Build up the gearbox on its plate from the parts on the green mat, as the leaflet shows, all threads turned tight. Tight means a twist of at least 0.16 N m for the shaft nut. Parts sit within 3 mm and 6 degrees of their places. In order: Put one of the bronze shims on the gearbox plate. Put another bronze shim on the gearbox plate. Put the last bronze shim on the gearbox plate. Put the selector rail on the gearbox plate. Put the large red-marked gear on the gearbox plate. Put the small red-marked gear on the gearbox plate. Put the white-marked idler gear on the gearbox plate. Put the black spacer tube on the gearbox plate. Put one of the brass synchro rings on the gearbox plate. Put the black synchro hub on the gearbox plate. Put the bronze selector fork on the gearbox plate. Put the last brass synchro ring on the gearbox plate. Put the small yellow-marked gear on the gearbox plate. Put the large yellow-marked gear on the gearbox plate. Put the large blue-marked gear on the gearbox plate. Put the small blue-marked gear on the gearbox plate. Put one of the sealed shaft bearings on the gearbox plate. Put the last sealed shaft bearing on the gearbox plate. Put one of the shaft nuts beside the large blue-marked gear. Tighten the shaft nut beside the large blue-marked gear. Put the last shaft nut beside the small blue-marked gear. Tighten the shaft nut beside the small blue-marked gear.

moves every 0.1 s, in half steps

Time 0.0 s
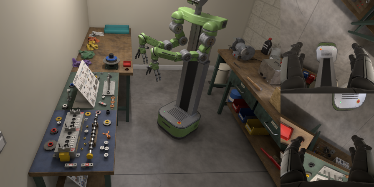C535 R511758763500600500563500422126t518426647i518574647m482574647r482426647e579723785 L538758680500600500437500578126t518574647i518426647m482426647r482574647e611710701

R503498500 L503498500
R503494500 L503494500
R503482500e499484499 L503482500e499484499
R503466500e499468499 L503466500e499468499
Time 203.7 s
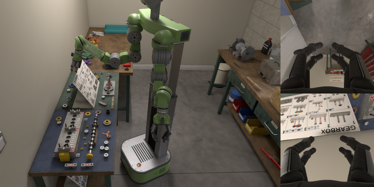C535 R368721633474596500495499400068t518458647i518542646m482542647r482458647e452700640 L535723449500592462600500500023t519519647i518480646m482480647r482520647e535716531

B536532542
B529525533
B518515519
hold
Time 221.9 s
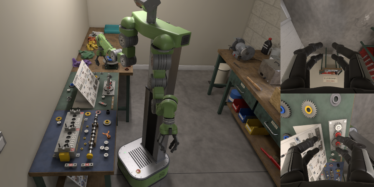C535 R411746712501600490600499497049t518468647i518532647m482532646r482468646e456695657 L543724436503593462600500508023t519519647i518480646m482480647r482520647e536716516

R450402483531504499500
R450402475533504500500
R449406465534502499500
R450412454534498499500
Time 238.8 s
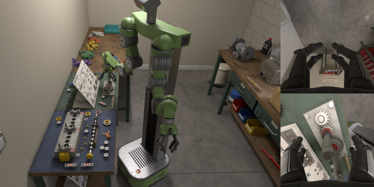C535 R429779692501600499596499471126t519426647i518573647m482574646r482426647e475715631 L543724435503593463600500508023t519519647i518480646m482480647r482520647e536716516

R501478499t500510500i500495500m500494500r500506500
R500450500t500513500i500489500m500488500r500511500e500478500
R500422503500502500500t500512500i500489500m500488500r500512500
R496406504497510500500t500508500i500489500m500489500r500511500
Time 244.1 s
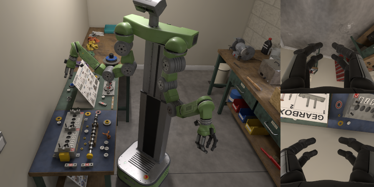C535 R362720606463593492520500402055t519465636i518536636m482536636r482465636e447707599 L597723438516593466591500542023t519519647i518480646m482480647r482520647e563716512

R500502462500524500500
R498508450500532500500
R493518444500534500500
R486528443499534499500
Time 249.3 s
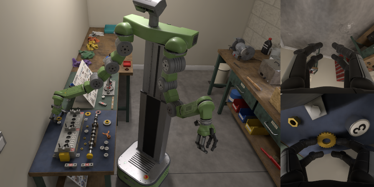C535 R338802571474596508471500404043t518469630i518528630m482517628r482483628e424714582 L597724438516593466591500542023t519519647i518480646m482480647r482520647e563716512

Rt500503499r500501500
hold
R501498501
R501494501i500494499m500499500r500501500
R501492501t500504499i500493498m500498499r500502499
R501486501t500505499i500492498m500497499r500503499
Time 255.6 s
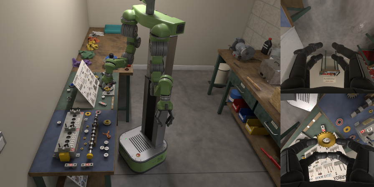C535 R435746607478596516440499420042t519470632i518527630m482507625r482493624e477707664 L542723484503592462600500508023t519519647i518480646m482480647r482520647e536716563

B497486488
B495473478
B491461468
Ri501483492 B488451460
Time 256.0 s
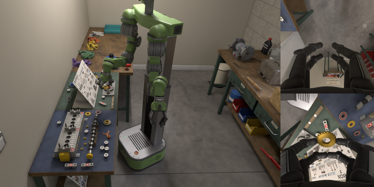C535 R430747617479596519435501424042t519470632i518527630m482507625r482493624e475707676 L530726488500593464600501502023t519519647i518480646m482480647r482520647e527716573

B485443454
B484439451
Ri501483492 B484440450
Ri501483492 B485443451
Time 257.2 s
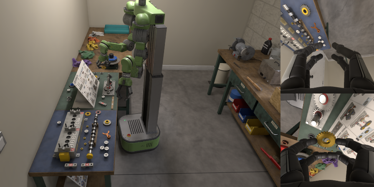C535 R417747696485596523416500445042t519469632i518527629m482507625r482493624e476706737 L476724544490593464597500475023t519519647i518480646m482480647r482520647e498716623

Ri501484492
Ri501484493
Rt499512495i501484493
Ri501484492
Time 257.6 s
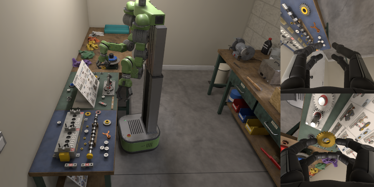C535 R416747696485596523416500445042t519469632i518527629m482507625r482493624e476707737 L476724544490593464597500474023t519519647i518480646m482480647r482520647e498716623

Ri501484492
Ri501484493
Ri501484493
R512500489i501484493
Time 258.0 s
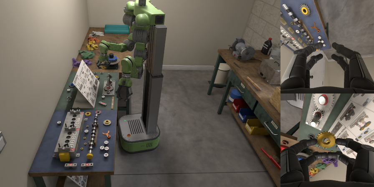C535 R417747696485596523416500445042t518469633i518527629m482507625r482493624e476706737 L476724544490593464597500474023t519519647i518480646m482480647r482520647e498716623

R527506476i501484493e503490497
R545520457i501484493e502488493
R558532442i501484493e499500484
R552540444i501484493
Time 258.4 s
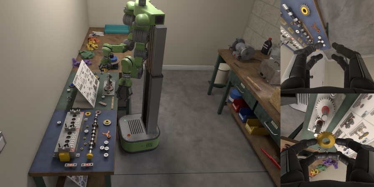C535 R425751687484596524416500445042t518469633i518527629m482507625r482493624e476705735 L476724544490593464597500474023t519519647i518480646m482480647r482520647e498716623

R532546463i501484493
R515536484
R507516496
hold
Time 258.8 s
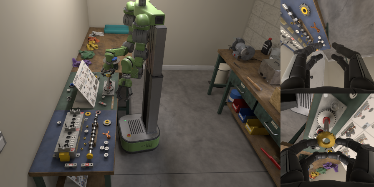C535 R429758681484596524416500445042t518469633i518527629m482507625r482493624e476710733 L476724544490593464597500474023t519519647i518480646m482480647r482520647e498716623

hold
R501500504
hold
R501502501499500499500
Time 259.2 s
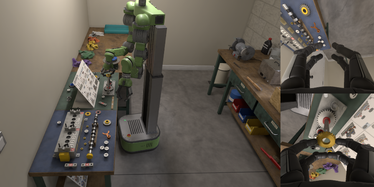C535 R429758682485596523416500445042t518469633i518527629m482507625r482493624e476710734 L476724544490593464597500474023t519519647i518480646m482480647r482520647e498716623

R499514501498500491500
R497526503498500489500
R500528503498500491500
R500524503497500494500
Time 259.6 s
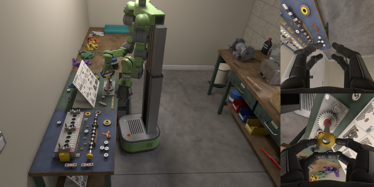C535 R429763681491597522417504445042t518469633i518527629m482507625r482493624e475712733 L476724544490593464597500474023t519519647i518480646m482480647r482520647e498716623

R501520501
R503522503
R503536503
R501550501
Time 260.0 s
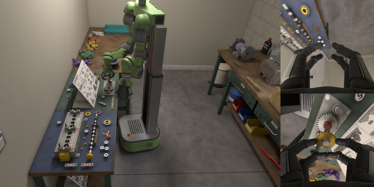C535 R429769681492597522417505445042t518469633i518527629m482507625r482493624e475715733 L476724544490593464597500474023t519519647i518480646m482480647r482520647e498716623

R501556501
R500550503503500503500
R501540501510500508500
R501528501515498511500
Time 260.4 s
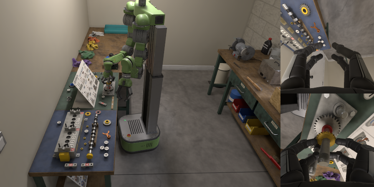C535 R429780681490596525416506445042t518469633i518527629m482507625r482493624e475719732 L476724544490593464597500474023t519519647i518480646m482480647r482520647e498716623

R501524501518498514500
R501524501519498515500
R501522501516500512500
R501518501511500509500
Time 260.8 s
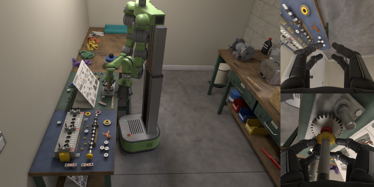C535 R429785681481590538417505445042t518469633i518527629m482507625r482493624e473719727 L476724544490593464597500474023t519519647i518480646m482480647r482520647e498716623

hold
R501502504
hold
R500500503500500500500
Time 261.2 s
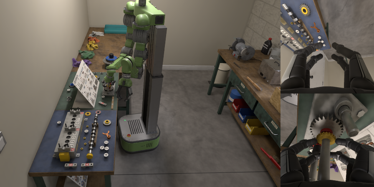C535 R429787681479589540417505445042t518469633i518527629m482507625r482493624e473719726 L476724544490593464597500474023t519519647i518480646m482480647r482520647e498716623

hold
hold
Rt500509497i500488496r500501500
Rt500503499i500496499m500499500
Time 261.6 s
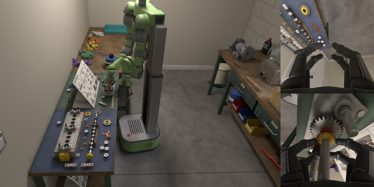C535 R429787681479589540417505445042t518469633i518527629m482507625r482493625e473719726 L476724544490593464597500474023t519519647i518480646m482480647r482520647e498716623

Rt500499501i500501500m500501500r500499500
Rt500498502i500502500m500502500r500498500
Rt500497503i500504500m500503500r500497500
R503498503t500493509i500508506m500516503r500484503
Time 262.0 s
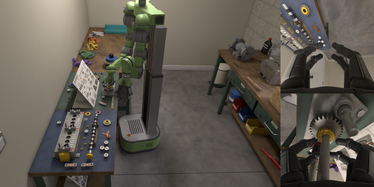C535 R428787682479589540416505445044t518467635i518528629m482509625r482492625e473719726 L476724544490593464597500474023t519519647i518480646m482480647r482520647e498716623

Rt500493508i500506505m500522507r500477507
Rt501495504m500522508r500478508
Rt501500497i500501500
Rt501503495r500493503
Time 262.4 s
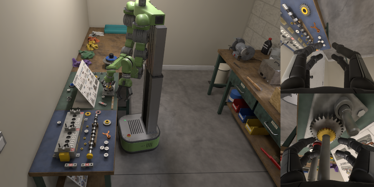C535 R429787682479589540416505445056t518462641i518534634m482531633r482469633e473719726 L476724544490593464597500474023t519519647i518480646m482480647r482520647e498716623

R501496501t500503495m500503501r500497501
R501486501t500503495
R501478501
R500484503
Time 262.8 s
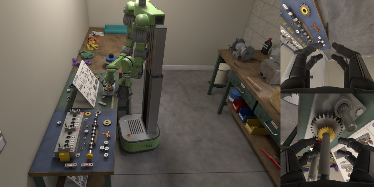C535 R429784682479589540417505445052t519466634i518534634m482534634r482466634e473719726 L476724544490593464597500474023t519519647i518480646m482480647r482520647e498716623

R500494503
hold
hold
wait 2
R503502503
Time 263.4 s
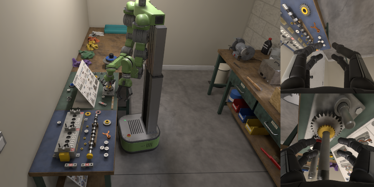C535 R429784682479589540416505445052t519466634i518534634m482534634r482466634e473719726 L476724544490593464597500474023t519519647i518480646m482480647r482520647e498716623

R503504503
hold
hold
R501476504 L482500516504504499500t500501500i500499500
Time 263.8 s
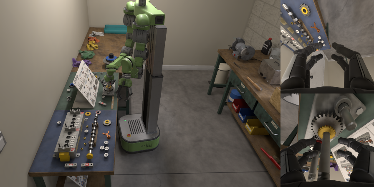C535 R429784682479589540417505445052t519466634i518534634m482534634r482466634e473719726 L476724544490593464597500474023t519519647i518480646m482480647r482520647e498716623

R501448504 L463508531513510496500t500507500i500494500m500494500r500506500e494476514
R500420503 L444518548519516494500t500510500i500490500m500491500r500509500e490464522
R497402506 L431524558523518493500e489460524
R489394515500494497500 L425528563523520493500i500495500e485460519
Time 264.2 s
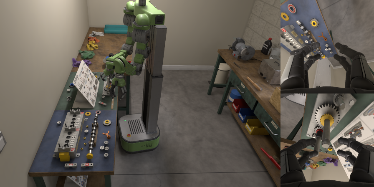C535 R428766682479590539417504444052t519466634i518534633m482534634r482466634e474713728 L463728555492597479593500463041t519529647i518472647m482472647r482528647e495709627

R479396527497490497500 L422530566524520491500e484460515
R463404542496484496500 L423532567523520490500e482460510
R448418556495478494500 L423532567522520491500e480462508
R437432568493472493500 L424534569520518490500e476466503
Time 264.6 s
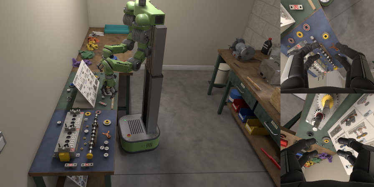C535 R419747691477592531426505433052t519466634i518534633m482534634r482466634e475704734 L446736569499600497587500450042t519529647i518471647m482471647r482529647e491701629

R431446576492470491500 L427534571520518490500e472478499
R430458580492470491500 L431536573519518491500e469492498
R428466581492470491500 L435540575516516491500e472496501
R425472581492472491500 L444542578512514492500e477502510
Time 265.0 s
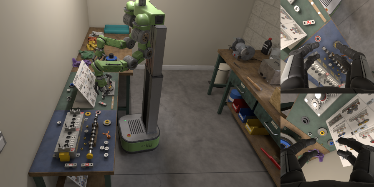C535 R403738708479596519443504418052t519466634i518534633m482534634r482466634e477701739 L431744586508599509579499439042t519529647i518471647m482471647r482529647e485697629

R425476584495474491500e472504496 L453540586509512495500e488504519
R426480586496474493500 L467536595504508499500e504514531
R426480586496476493500 L478530601501506501500
R429474586496482493500e441488500 L489518604500504503500e512514522
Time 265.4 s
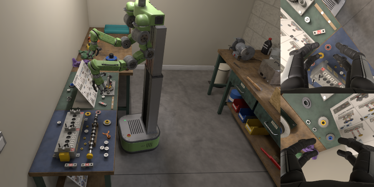C535 R387734726483598511460504409052t519466634i518534633m482534634r482466634e469700739 L425752606510599511576499435042t519529647i518471647m482471647r482529647e485700635

R432472586497488494500 L498512607498502504500
R435468586499494496500 L500506610497502506500
R442464588499500499500 L502502609498502504500
R456460591500508503500 L503496608498502504500
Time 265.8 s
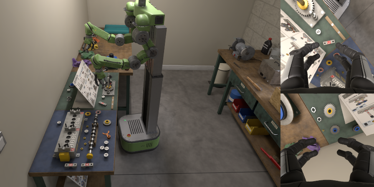C535 R374727745486599509462503407052t519466634i518534633m482534634r482466634e455695741 L424753630508599508575499433042t519529647i518471647m482471647r482529647e493704643

R470458595503514506500 L503494608498502504500
R491460600504522507500 L503492608
R511466604504526507500 L503490608500500503500
R530476602505524509500 L502488606497502503500
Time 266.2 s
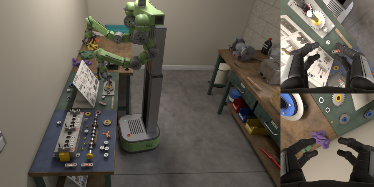C535 R373719767483598513448502415052t519466634i518534633m482534634r482466634e452692747 L425752653505600505574499433042t519529647i518471647m482471647r482529647e497707646

R545486600505524509500 L502488606
R553492597505522509500 L502490606500502503500
R559498595505518509500 L500492608500502503500e481500517
R564502591507516507500 L500492608500502503500
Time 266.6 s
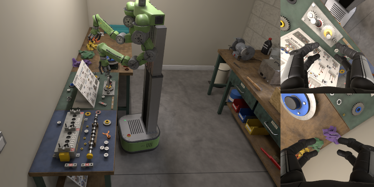C535 R384718788478596519436500423052t519466634i518534633m482534634r482466634e459695751 L425750676504600503573499431042t519529647i518471647m482471647r482529647e494707649

R565504590507514505500 L500494608500502503500
R567508588506514503500 L500498608501504501500
R568510587504512504500e515508505 L498500607501504501500e464500541
R571512584505512506500 L498504607500502503500
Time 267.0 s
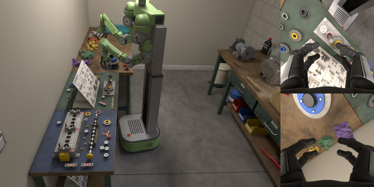C535 R398720808477594524429500430052t519466634i518534633m482534634r482466634e466698753 L425750700503600502571499430042t519529647i518471647m482471647r482529647e487708657

R570512580505512506500 L499510606500502503500
R560510567506508503500 L501518605500502503500
R546506548504506502500 L501524602500502503500
R524502524 L499536598
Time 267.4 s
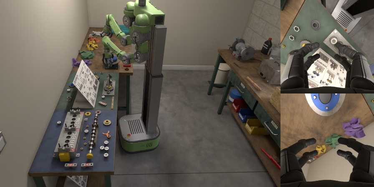C535 R410722821475593528425500434052t519466634i518534633m482534634r482466634e470702754 L426755723502600500570498429042t519529647i518471647m482471647r482529647e479709669

R508500506 L497548592503502503500
L497562581503504503500
L500576568
L499586550
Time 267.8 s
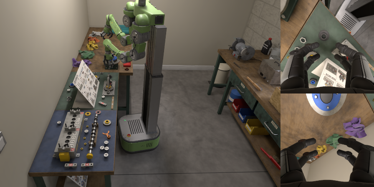C535 R410722821476593528425500434052t519466634i518534633m482534634r482466634e470702754 L426770740501600499569499427042t519529647i518471647m482471647r482529647e475711680

L498588531
L499574514
L498554504
L497528500
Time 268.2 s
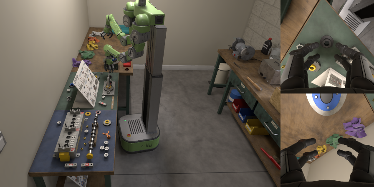C535 R410722821476593528425500434052t519466634i518534633m482534634r482466634e470702754 L425784743501600500569499427042t519529647i518471647m482471647r482529647e474712683

L500508497
hold
hold
L501500499499500501500
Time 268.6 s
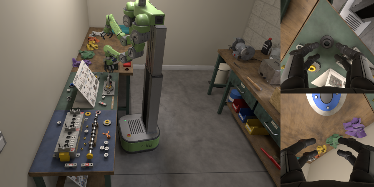C535 R410722821476593528425500434052t519466634i518534633m482534634r482466634e470702754 L425785743501600500569500427042t519529647i518471647m482471647r482529647e474713683

hold
R504498496 L501498499
hold
hold
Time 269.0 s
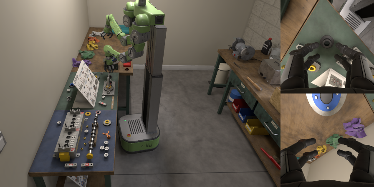C535 R410722821476593528425500434052t519466634i518534633m482534634r482466634e471702753 L425785743500600500569500427042t519529647i518471647m482471647r482529647e473713683

R503496497
hold
hold
L503518500
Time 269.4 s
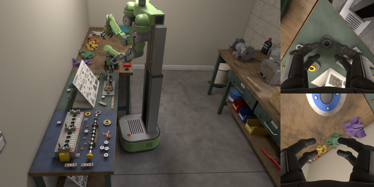C535 R410722821476593528425500434052t519466634i518534633m482534634r482466634e470702753 L425785743500600500569500427042t519529647i518471647m482471647r482529647e473713683

L504538502
L504550502501502501500
L501552501e491492511
Re497506503 L503544500e494488508
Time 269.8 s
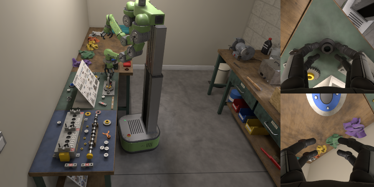C535 R410722821476593528425500434052t519466634i518534633m482534634r482466634e471701753 L425796744500600500568500427042t519529647i518471647m482471647r482529647e472712685

L503530500e492492510
L503516497e496498504
Le499500501
hold
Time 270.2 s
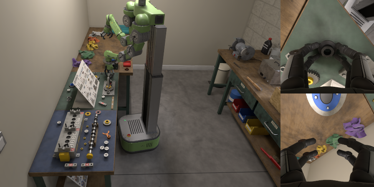C535 R410722821476593528425500434052t519466634i518534633m482534634r482466634e470702754 L425799744500600500568500427042t519529647i518471647m482471647r482529647e471711686

hold
hold
hold
L501502499
L503504497
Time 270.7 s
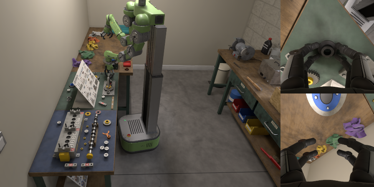C535 R410722821476593528425500434052t519466634i518534633m482534634r482466634e470702754 L425800743500600500568500427042t519529647i518471647m482471647r482529647e471711686

hold
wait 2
Lt500495500i500505500m500506500r500495500
Lt500489500i500510500m500511500r500489500
Lt500488500i500512500m500513500r500488500
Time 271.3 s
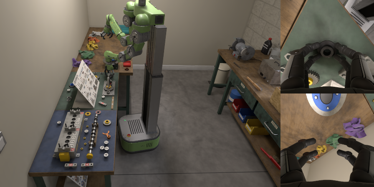C535 R410722821476593528425500434052t519466634i518534633m482534634r482466634e470702754 L425800743500600500568500427035t519525647i518474647m482475647r482526647e471711686

Lt500487500i500509500m500503500
Lt500497498i500505498m500506497r500494498
Lt499493496i500512495m500513495r500488495
Lt499489495i500519493m500520493r500483493
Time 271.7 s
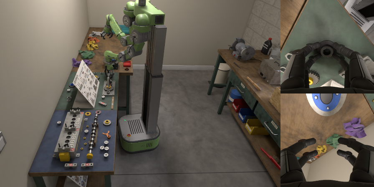C535 R410722821476593528425500434052t519466634i518534633m482534634r482466634e470702754 L425800743500600500568501427032t519522647i518474648m482474648r482525648e471711686

Lt499487495i500520493m500522493r500481493
L501498499m500521493
L501496499
L501490499
L501482499
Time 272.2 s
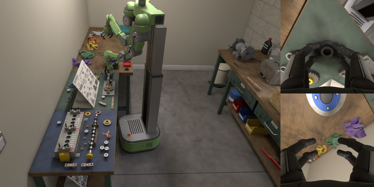C535 R410722821476593528425500434052t519466634i518534633m482534634r482466634e470702754 L425799743500600500568500427032t519522647i518474647m482474647r482525647e472711686

L503484500
L503490500
hold
hold
L503502497
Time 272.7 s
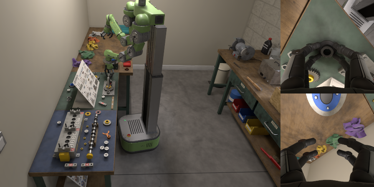C535 R410722821476593528425500434052t519466634i518534633m482534634r482466634e470702754 L425797743500600500568500427032t519522647i518474647m482474647r482525647e472712686

L503506497
L501510499
L500508500
L501504499
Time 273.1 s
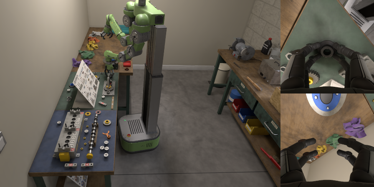C535 R410722821476593528425500434052t519466634i518534633m482534634r482466634e470702754 L425799743500600500568500427032t519522647i518474647m482474647r482525647e471711686

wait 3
Lt499489496i500518494m500519494r500483494
Lt500496498i500509497m500510497r500491497
Lt500504500i500500499m500500499r500501499
Lt499507500i500496499m500496499r500504499
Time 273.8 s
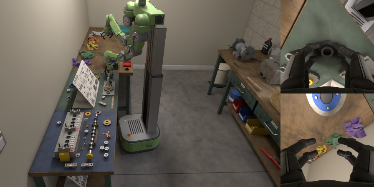C535 R410722821476593528425500434052t519466634i518534633m482534634r482466634e470702754 L425800743500600500568500427033t519523646i518475647m482475647r482526647e471711686

Lt499507500m500495499r500504499
hold
Lt500501500m500498500
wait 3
L503496500
